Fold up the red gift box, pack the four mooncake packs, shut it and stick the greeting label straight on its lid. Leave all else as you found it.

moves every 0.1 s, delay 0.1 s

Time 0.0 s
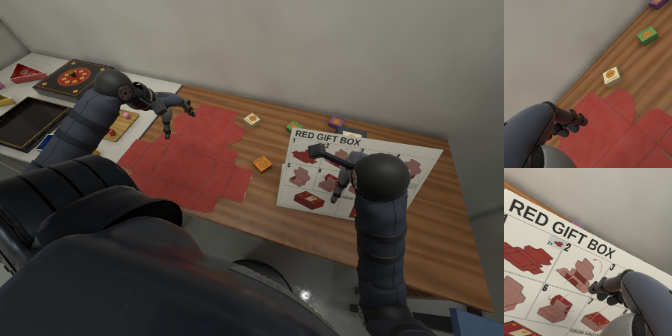C558 R558618310500600500552500585096t515488623i521606624m504606625r487607622l472604602e566628239 L441621365500600500448500415096t515512623i521394624m504394625r487393622l472396602e387599282 E531558

hold
B499500498
B495500493
B489500485
B483500477
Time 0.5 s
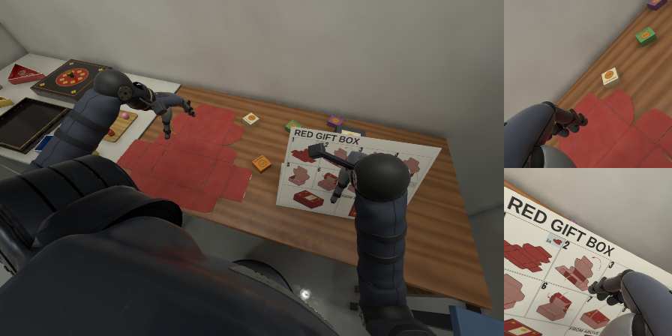C558 R558618310500600500552500585096t515488623i521606624m504606625r487607622l472604602e566628238 L441621365500600500448500415096t515512623i521394624m504394625r487393622l472396602e387599281 E531558

R500499497 L500499498 B478501469
B473501462
B468501457
B463502451
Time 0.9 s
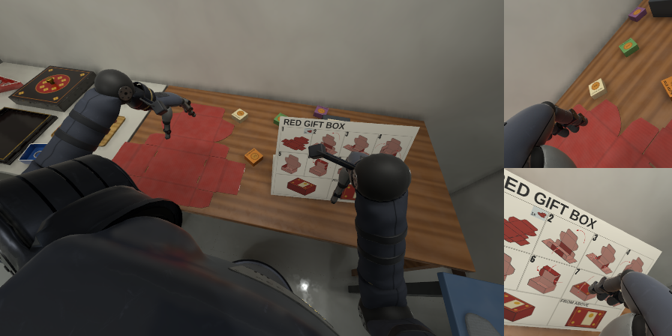C558 R558618310500600500552500585096t515488623i521606624m504606625r487607622l472604602e567628241 L441621365500600500448500415096t515512623i521394624m504394625r487393622l472396602e387599282 E531558

L500499499 B458502443
R500499498 B454503439
B451503435
B448503430
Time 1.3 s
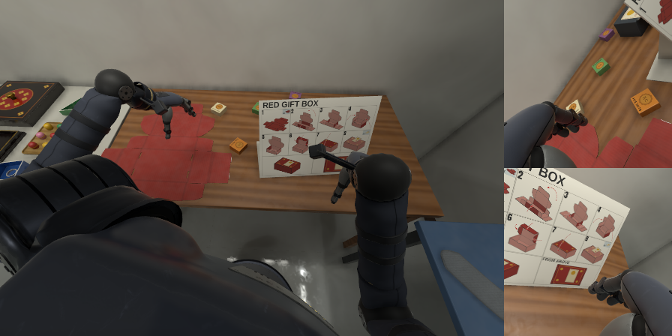C558 R558618310500600500552500585096t515488623i521606624m504606625r487607622l472604602e567628243 L441621365500600500448500415096t515512623i521394624m504394625r487393622l472396602e387599281 E531558

L500500500 B445504426
B443504422
B441505421
B440505419
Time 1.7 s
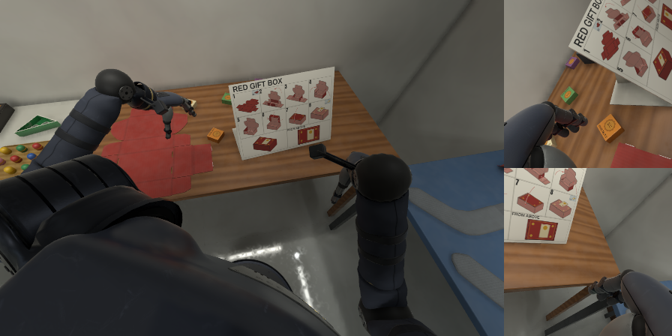C558 R558618310500600500552500585096t515488623i521606624m504606625r487607622l472604602e567628243 L441621365500600500448500415096t515512623i521394624m504394625r487393622l472396602e387599282 E531558

B438505417
B438505418
B438505417
B439505418
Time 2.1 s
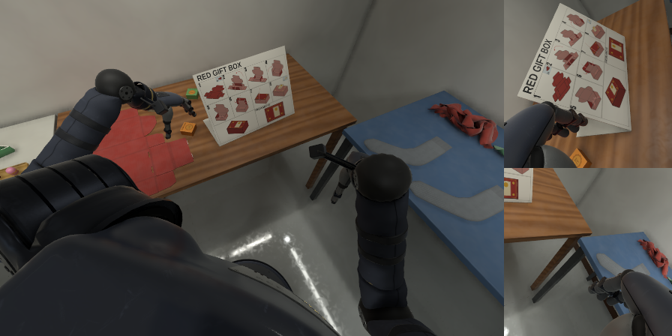C558 R558618310500600500552500585096t515488623i521606624m504606625r487607622l472604602e566628238 L441621365500600500448500415096t515512623i521394624m504394625r487393622l472396602e387599282 E531558

B440505419
B441505422
B443505425
B446504428
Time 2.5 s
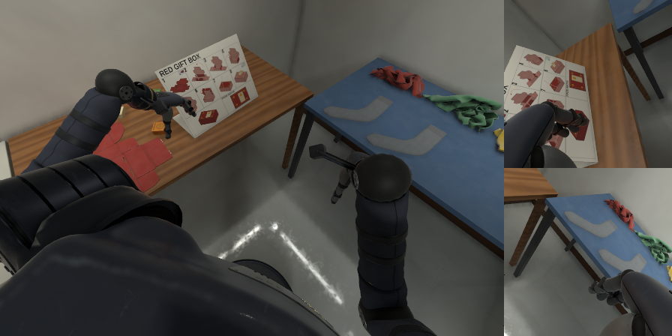C558 R558618310500600500552500585096t515488623i521606624m504606625r487607622l472604602e567628243 L441621365500600500448500415096t515512623i521394624m504394625r487393622l472396602e386599282 E531558

B449504433
B453504437
B457503442
B460503449
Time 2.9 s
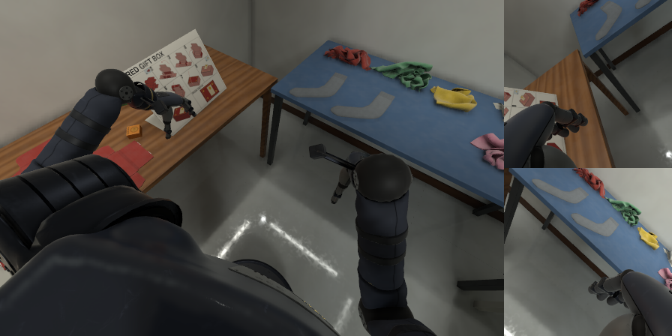C558 R559618310500600500552500585096t515488623i521606624m504606625r487607622l472604602e567628243 L441621365500600500448500415096t515512623i521394624m504394625r487393622l472396602e387599282 E531558

B464502454
L499500500 B470502460
B475502468
R500501502 L500501501 B480502475
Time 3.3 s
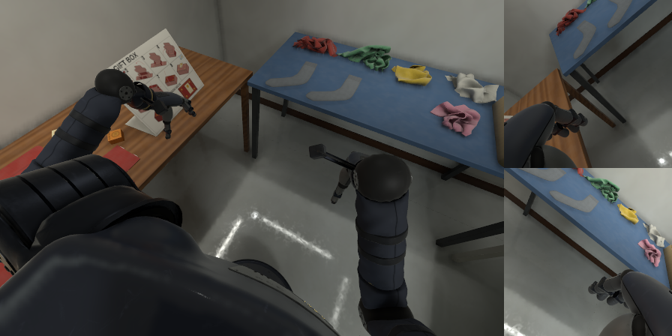C558 R559618310500600500552500585096t515488623i521606624m504606625r487607622l472604602e567628241 L441621365500600500448500415096t515512623i521394624m504394625r487393622l472396602e387599282 E531558

B485501483
R499500502 L499501501 B491501490
hold
B499501501
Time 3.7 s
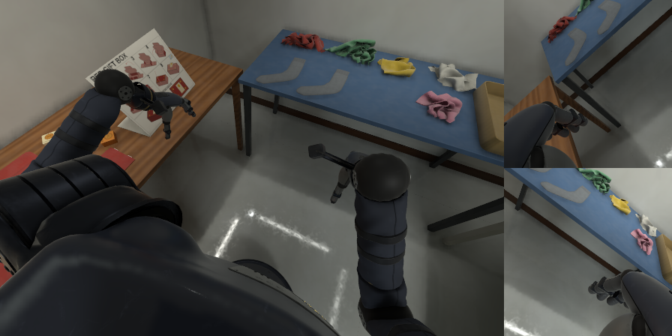C558 R558618310500600500552500585096t515488623i521606624m504606625r487607622l472604602e567628239 L441621365500600500448500415096t515512623i521394624m504394625r487393622l472396602e387599282 E531558

B500501507
B500501516
B501501525
L498499499 B500501533
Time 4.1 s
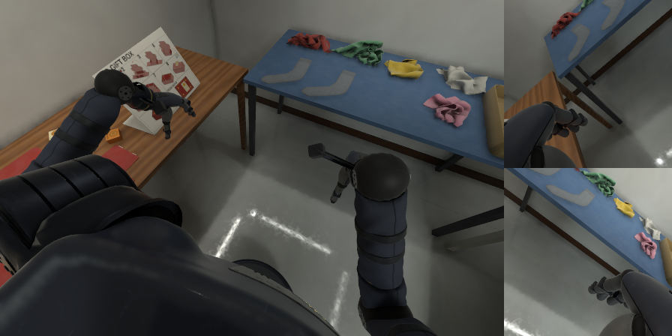C558 R558618310500600500552500585096t515488623i521606624m504606625r487607622l472604602e566628238 L441621365500600500448500415096t515512623i521394624m504394625r487393622l472396602e387599283 E531558

R499500500 B500501540
B500501547
R499500500 L499500499 B500501553
B499501559
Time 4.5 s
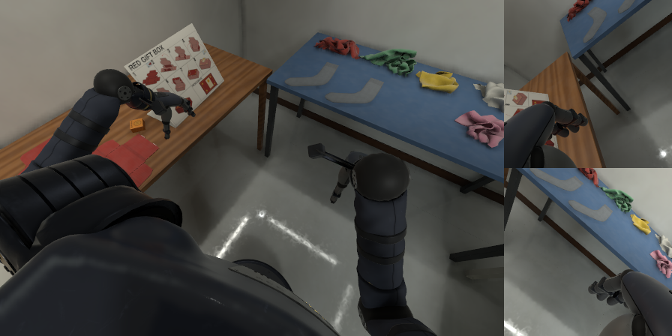C558 R558618310500600500552500585096t515488623i521606624m504606625r487607622l472604602e567628237 L440621365500600500448500415096t515512623i521394624m504394625r487393622l472396602e388599284 E531558

B499501565
B500501570
B500501574
L500500500 B499501577
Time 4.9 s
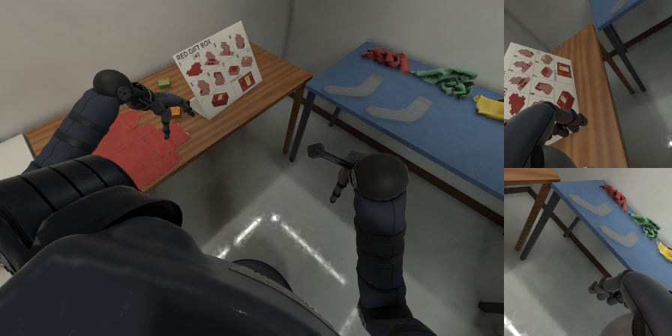C558 R558618311500600500552500585096t515488623i521606624m504606625r487607622l472604602e567628237 L440621365500600500448500415096t515512623i521394624m504394625r487393622l472396602e389599284 E531558

R500500500 B499501580
B499501583
B499501583
B499501584
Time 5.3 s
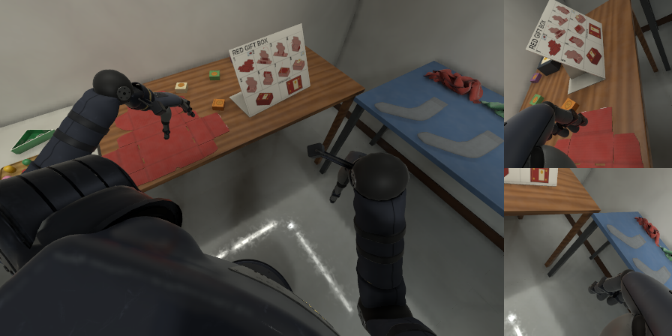C558 R558618311500600500552500585096t515488623i521606624m504606625r487607622l472604602e567628237 L440621365500600500448500415096t515512623i521394624m504394625r487393622l472396602e389599285 E531558

B499501584
B499501583
B499502581
B499502579
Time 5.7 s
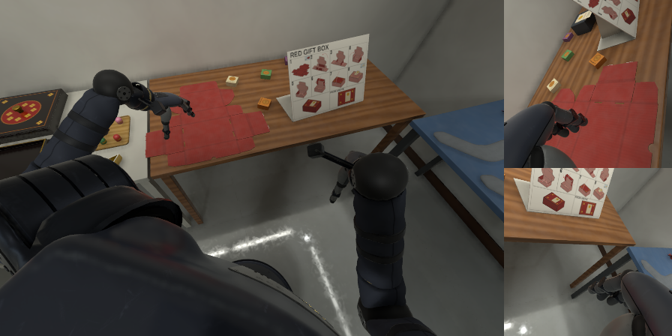C558 R558618311500600500552500585096t515488623i521606624m504606625r487607622l472604602e567628236 L440621365500600500448500415096t515512623i521394624m504394625r487393622l472396602e389599284 E531558

B499502575
B499502571
B499502567
B498502562
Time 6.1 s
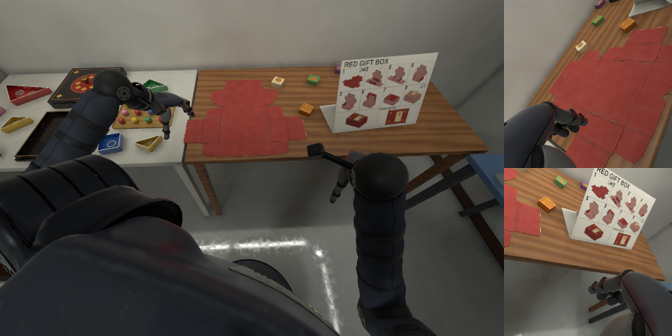C558 R558618311500600500552500585096t515488623i521606624m504606625r487607622l472604602e567628237 L440621365500600500448500415096t515512623i521394624m504394625r487393622l472396602e389599284 E531558

B498502556
B498502550
B499502544
B498502536
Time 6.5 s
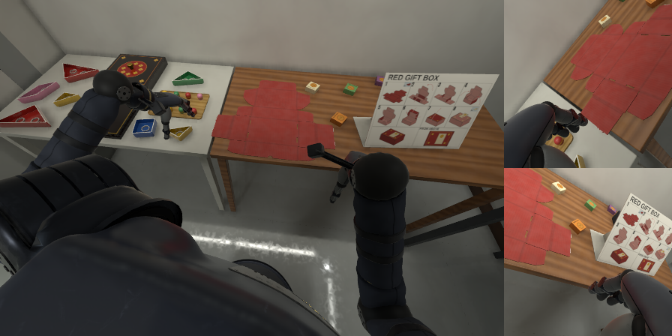C558 R558618311500600500552500585096t515488623i521606624m504606625r487607622l472604602e566628239 L440621365500600500448500415096t515512623i521394624m504394625r487393622l472396602e387599281 E531558

R501500500 L502500500 B498502528
B498502521
R501500499 L501499500 B498502515
R502500499 L501499501 B499502507
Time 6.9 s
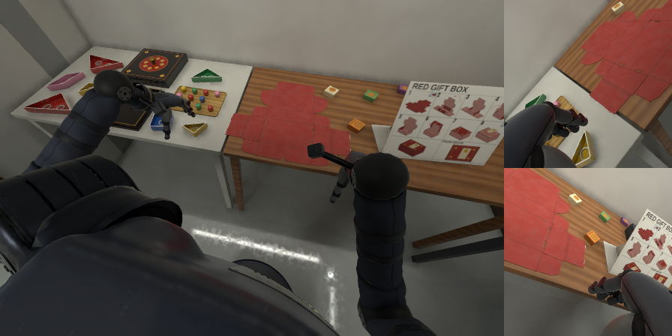C558 R558618311500600500552500585096t515488623i521606624m504606625r487607622l472604602e566628239 L441621365500600500448500415096t515512623i521394624m504394625r487393622l472396602e387599282 E531558

B506502507
B519503513
B533503518
B545502517
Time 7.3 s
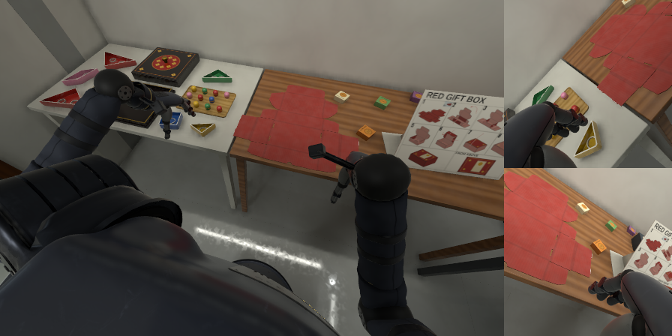C558 R558617311500600501552499585096t515488623i521606624m504606625r487607622l472604602e566628238 L441621366500600501448501414096t515512623i521394624m504394625r487393622l472396602e387599283 E531558

B554502522
R501501502 L502501502 B558502529
B557502530
B551501527
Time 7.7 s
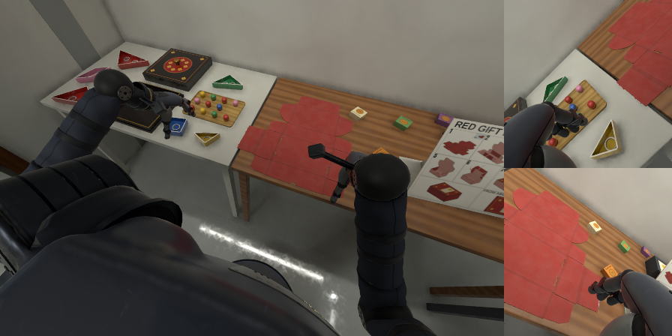C558 R558618310500600500552500585096t515488623i521606624m504606625r487607622l472604602e564628235 L440621365500600500448500415096t515512623i521394624m504394625r487393622l472396602e385599280 E531558

B543500521
B531500514
R501499497 B516500505
hold
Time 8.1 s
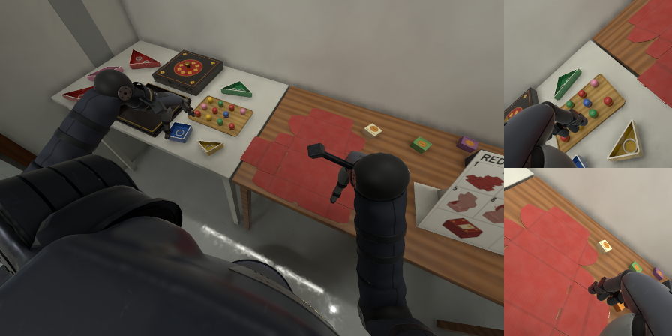C558 R558618310500600499552501585096t515488623i521606624m504606625r487607622l472604602e565628236 L440622365500600500448500415096t515512623i521394624m504394625r487393622l472396602e386599280 E531558

hold
hold
hold
hold
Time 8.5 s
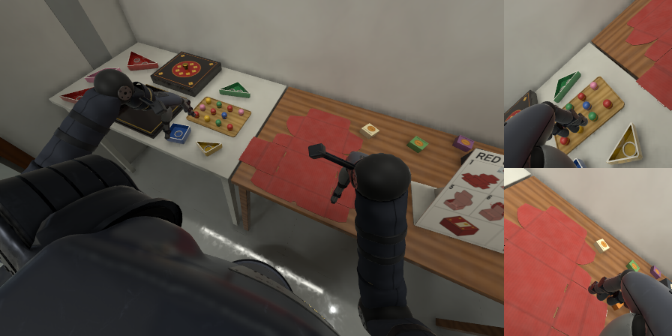C558 R558618310500600500552500585096t515488623i521606624m504606625r487607622l472604602e567628239 L441621365500600500448500415096t515512623i521394624m504394625r487393622l472396602e387599283 E531558

hold
hold
hold
hold
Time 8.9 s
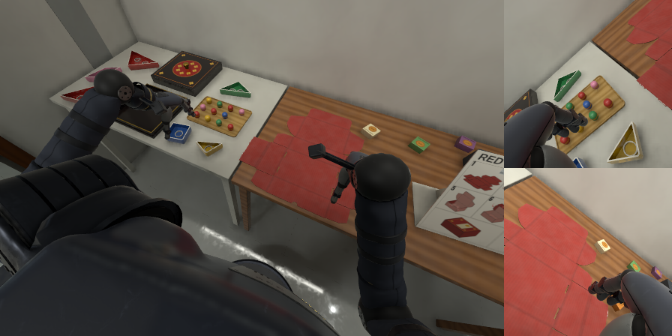C558 R558618310500600500552500585096t515488623i521606624m504606625r487607622l472604602e566628239 L441621365500600500448500415096t515512623i521394624m504394625r487393622l472396602e387599282 E531558

hold
E490498
E465494
E431489
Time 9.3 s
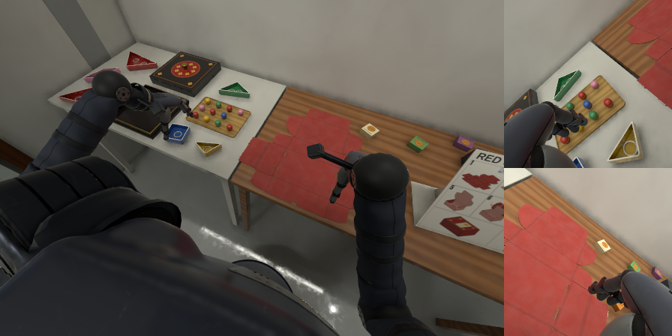C558 R557618311500600500550500586096t515488623i521606624m504606625r487607622l472604602e566628240 L438621364500600500450500413096t515512623i521394624m504394625r487393622l472396602e386599279 E530558

E401484
E384481
E386482
E407485
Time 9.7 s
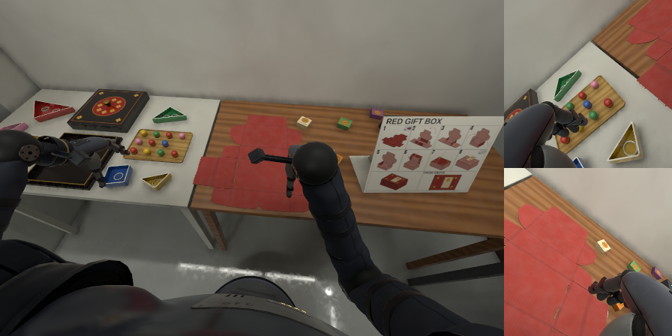C554 R520619327500600500512500599096t515488623i521606624m504606625r487607622l472604602e558629265 L391622328500600500488500401096t515512623i521394624m504394625r487393622l472396602e377600230 E507554

E442491
hold
hold
hold
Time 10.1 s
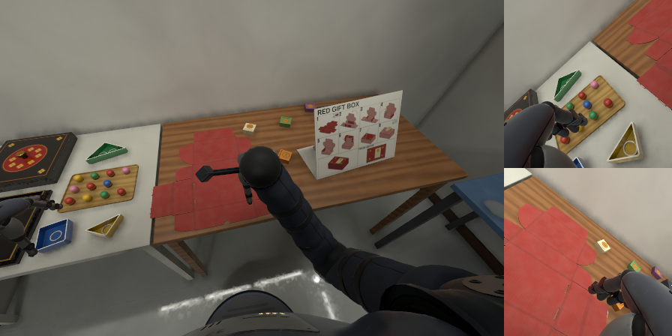C551 R495620329500600500486500599096t515488623i521606624m504606625r487607622l472604602e547630279 L370623296500600500514500401096t515512623i521394624m504394625r487393622l472396602e381601198 E492552

hold
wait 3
R500503500e500503500 L500503500e500504500
R500510500e500510500 L500509500e500510500
R500517500e500517500 L500516500e500516500
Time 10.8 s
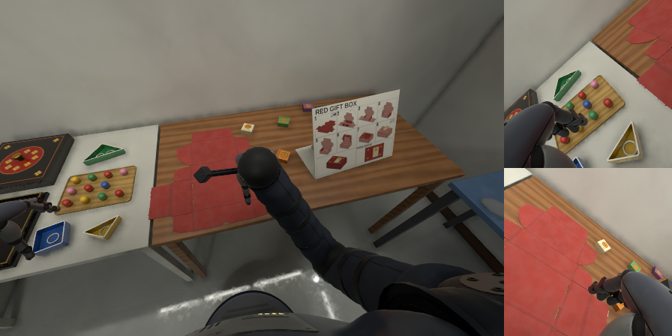C551 R495620329500600500485500599096t515488623i521606624m504606625r487607622l472604602e547629279 L369623296500600500515500401096t515512623i521394624m504394625r487393622l472396602e381600197 E491552

R500521500e501521499 L500522500e500520499
R500526500e503523497 L500526500e502523499
R501526500e502523497 L500526500e502523499
R501522500e500522499 L501522500e500522500
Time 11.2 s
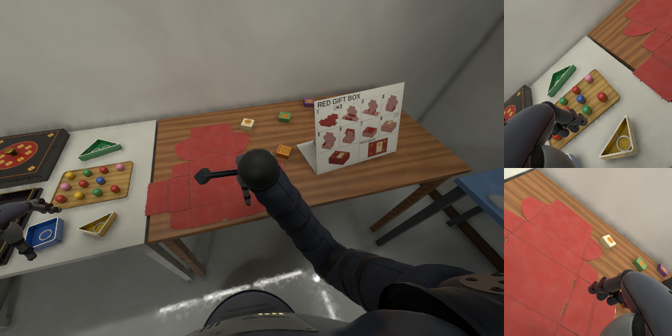C551 R495622329500600500485500599096t515488623i521606624m504606625r487607622l472604602e548629278 L369625295500600500515500401096t515512623i521394624m504394625r487393622l472396602e382600197 E491552

R500521500e500521500 L501521500e500521500
R500520500e500520501 L500519500e500520500
R500520500e500520501 L500519500e500520500
R500520500e500521500 L500521500e500521500
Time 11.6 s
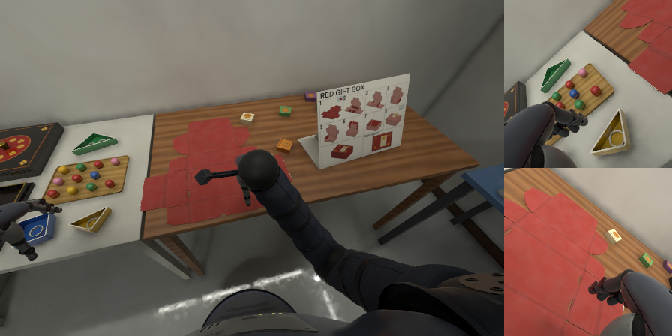C551 R495622329500600500485500599096t515488623i521606624m504606625r487607622l472604602e548629278 L369625295500600500515500401096t515512623i521394624m504394625r487393622l472396602e382600197 E491552

R500520500e499521500 L500521500e500521500
R500520500e499521500 L500520500e500521500
R500520500e500521500 L500519500e500520500
R500521500e500520500 L500520500e500520500
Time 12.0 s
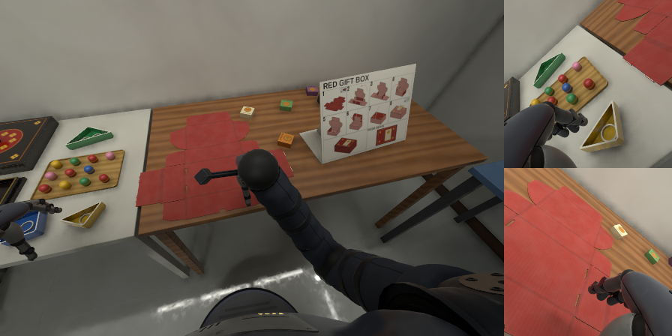C551 R495621329500600500485500599096t515488623i521606624m504606625r487607622l472604602e548629278 L369625296500600500515500401096t515512623i521394624m504394625r487393622l472396602e382600197 E491552

R501518500e499520501 L500518500e499520500
R501513500e497518504 L501513500e498518501
R500506500e497509504 L501506500
L500501500
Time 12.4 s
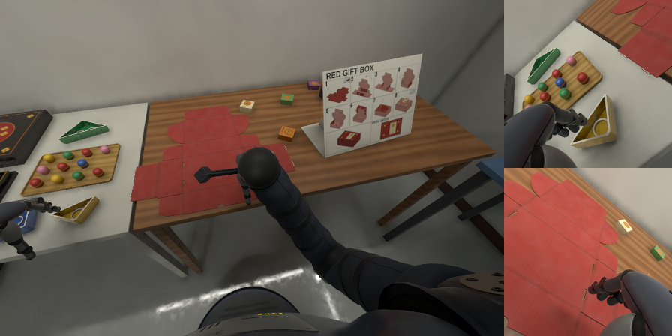C551 R495620329500600500485500599096t515488623i521606624m504606625r487607622l472604602e547630278 L369624296500600500515500401096t515512623i521394624m504394625r487393622l472396602e382601197 E491552

hold
hold
hold
R500500500
R499500500
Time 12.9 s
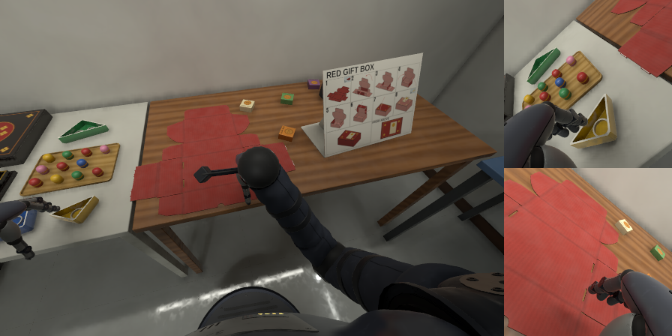C551 R495620329500600500485500599096t515488623i521606624m504606625r487607622l472604602e547630279 L369623296500600500515500401096t515512623i521394624m504394625r487393622l472396602e381601197 E491552

R496499503501498499500e502497506
R492499507502495498500e506494514
R488500510502492498500e509490521
R485500514502491497500e511486526
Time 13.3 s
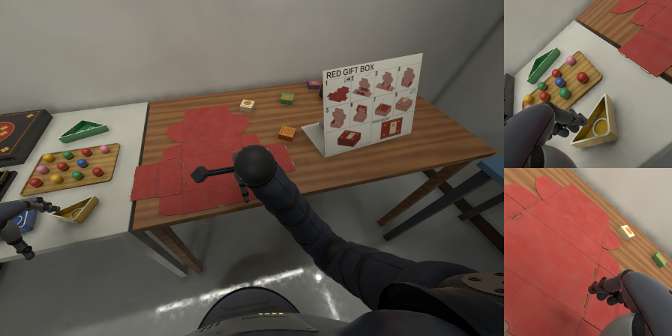C551 R493620330502600502482499598096t515488623i521606624m504606625r487607622l472604602e548629282 L369623296500600500515500401096t515512623i521394624m504394625r487393622l472396602e381601197 E491552

R484501517501490496500e513480532
R485502520501489495500e516475536
R490504524500490494500e518470538
R496505528498492494500e521464538
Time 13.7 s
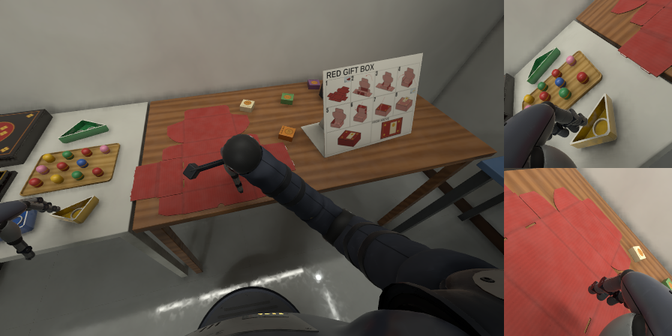C551 R486620339509599504465499594096t515488623i521606624m504606625r487607622l472604602e553620295 L369623296500600500515500401096t515512623i521394624m504394625r487393622l472396602e381601197 E491552

R503504531497495494500e523459537
R511502535496498494500e524455535
R519499539495502495500e525452531
R526495541495505497500e525450526
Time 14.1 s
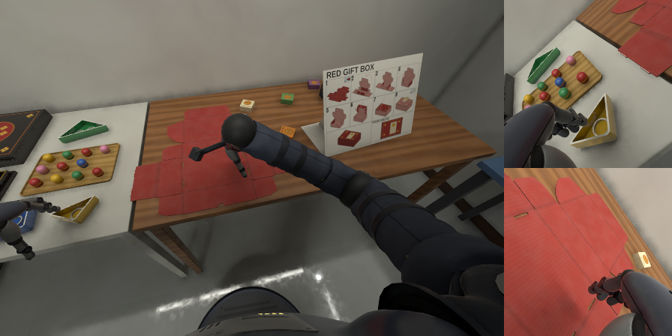C551 R489622353519598500460508591096t515488623i521606624m504606625r487607622l472604602e562603311 L369623296500600500515500401096t515512623i521394624m504394625r487393622l472396602e381601197 E491552

R531490541495508499500e525451520
R534485539495511501500e524453514
R535481536496512502500e521456510
R533480532497512503500e519462506
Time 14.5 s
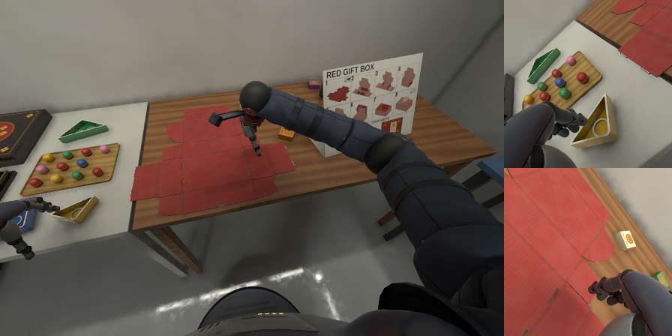C551 R500618367520598491471515595096t515488623i521606624m504606625r487607622l472604602e572582320 L369623296500600500515500401096t515512623i521394624m504394625r487393622l472396602e381601197 E491552

R529480527498511504500e517467503
R524482521499510504500e513474501
R518486515499508503500e510483499
R511491509500504502500e507489499
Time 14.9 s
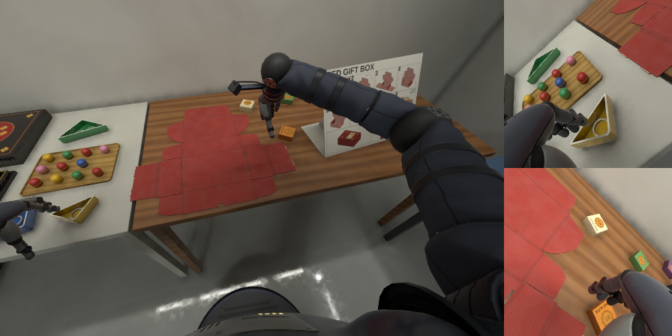C551 R514609380512598484488517598096t515488623i521606624m504606625r487607622l472604602e579567322 L369623296500600500515500401096t515512623i521394624m504394625r487393622l472396602e381601197 E491552

R505496504e502497500
hold
R499500499500500500500
hold
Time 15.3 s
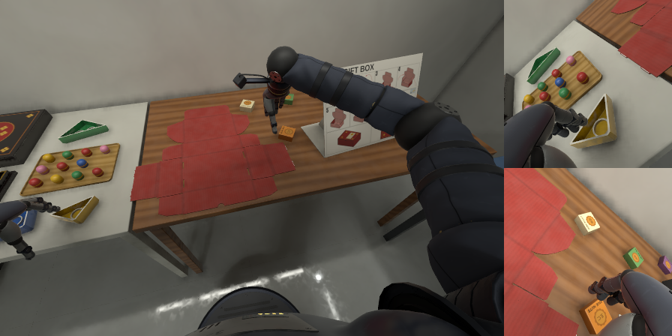C551 R516608382511598484489517598096t515488623i521606624m504606625r487607622l472604602e581565322 L369623296500600500515500401096t515512623i521394624m504394625r487393622l472396602e381601197 E491552

R500500500
hold
R500507500 L505500507499499500500
R500524500 L516499524498498500500
R501539501500501500500 L526497538496497501500
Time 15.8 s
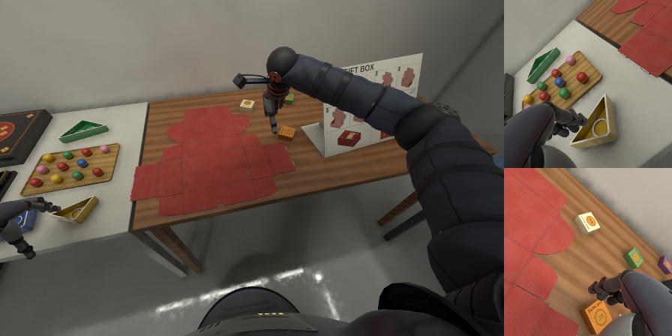C551 R516608382511598484489517598096t515488623i521606624m504606625r487607622l472604602e581566322 L370623297500600500515499401096t515512623i521394624m504394625r487393622l472396602e381601198 E491552

R501545501e500517497 L530497544496496501500
R500538500 L529497542496495501500
R500519499 L526497537497496501500e489493551
L523496534497496501500e504514552
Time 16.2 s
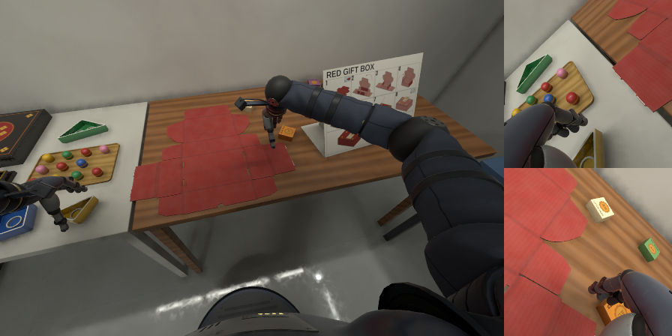C552 R516624381511598483490518598096t515488623i521606624m504606625r487607622l472604602e581573320 L380622311499600494520494402096t515512623i521394624m504394625r487393622l472396602e369591216 E491552

R500499500 L526497537497496500500e514523557
L529497542497496501500e519521561
L530497544496496501500
L530496543496496501500
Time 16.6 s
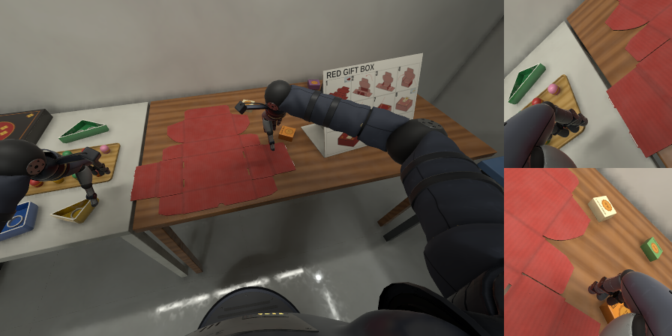C551 R516626382511598484490517598096t515488623i521606624m504606625r487607622l472604602e581573321 L393621330498599487527488404096t515512623i521394624m504394625r487393622l472396602e374598241 E491552

L530498542497497501500
L530502541497497501500
L528510540
L526518537500499501500
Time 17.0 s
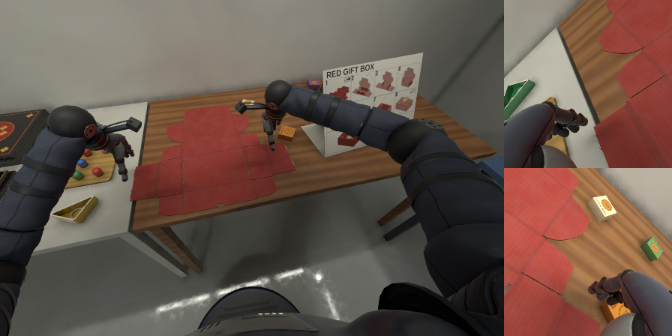C551 R516626382511598484490517598096t515488623i521606624m504606625r487607622l472604602e581573320 L405621348498598481532483407096t515512623i521394624m504394625r487393622l472396602e386601266 E491552

L517516524
hold
L500501500
hold
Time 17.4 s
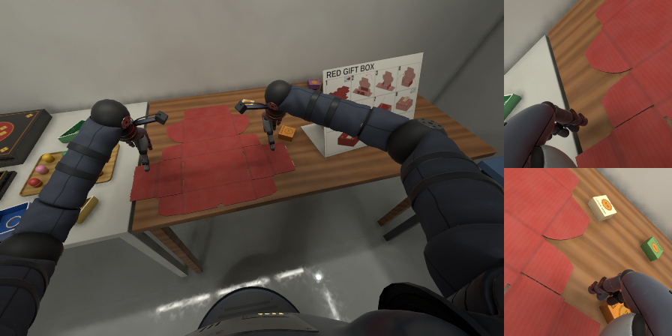C552 R516626381511598484490517598096t515488623i521606624m504606625r487607622l472604602e581573320 L413626358497598480533482407096t515512623i521394624m504394625r487393622l472396602e394602275 E491552

L500501499
R500509500 L500509500
R500519500 L499519500
R500525499 L499524499
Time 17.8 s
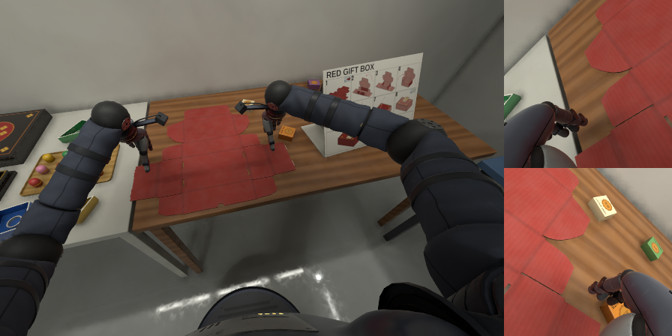C551 R516627382511598484490517598096t515488623i521606624m504606625r487607622l472604602e581574320 L413627358497598481533483407096t515512623i521394624m504394625r487393622l472396602e394603274 E491552

R500525499 L499525499
R499522500 L500523499
R500519500 L501519499
R501511496 L501511496
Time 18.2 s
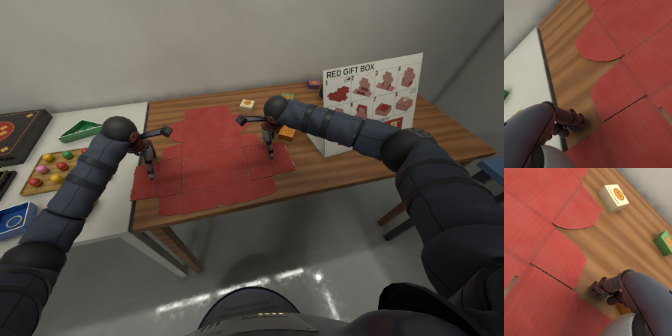C551 R515637381511598484490517598096t515488623i521606624m504606625r487607622l472604602e579579319 L413637358497598481533483407096t515512623i521394624m504394625r487393622l472396602e395607271 E491552

R503505491 L502505491
R508505482 L507504482
R514504473m500496501e524499491 L513504472m500504501
R517504468m500494502 L516504467m500505502
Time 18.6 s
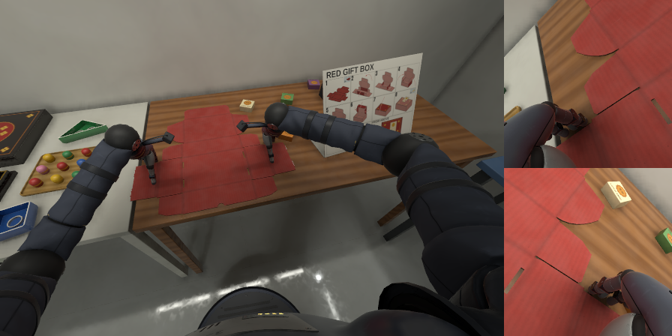C551 R517640378510598486490515598096t515488623i521606624m504611624r487607622l472604602e582580318 L414640355497598482533484407096t515512623i521394624m504390624r487393622l472396602e394609268 E491552

R517504468m500493502 L517503467m501506502
R516504471497499500500m500493502 L516503470m501507502
R515504473m500493502 L514504472497499499500m501507502
R515504474 L513504474m501507502
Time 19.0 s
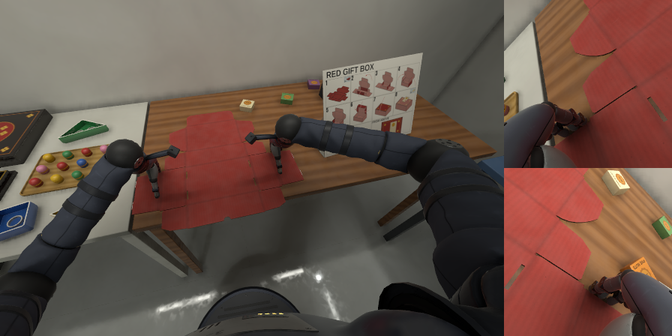C551 R522640368510599486490515598096t515488623i521606624m504609625r487607622l472604602e593580313 L420640343496598483534485407096t515512623i521393624m504391625r487393622l472396602e392612260 E491552

R514504475m500493502 L513504475i500502501
R513504477m500493502 L512504476m501508501e497502489
R512504478 L512504478
R511504480m500493501 L511504480i500501500
